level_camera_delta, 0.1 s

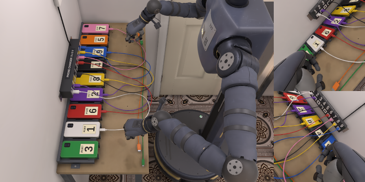R -11 1020 1046, -1 100 5, -94 1 -34, 1, tips 18 35 106, 18 59 108, 6 43 74, -10 40 66, -21 39 60. L -5 1028 504, 0 100 0, 96 0 -29, 1, tips 17 -35 106, 18 -59 108, 6 -43 74, -10 -40 66, -21 -39 60. Base. Camera 1144, 0 82 58, 100 0 0

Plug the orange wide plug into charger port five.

R512522539504512501501t500500500i500500500m500500500r500500499l500500500 L515529461500485500500t500500500i500501500m500500501r500500499l500500500 B500500500
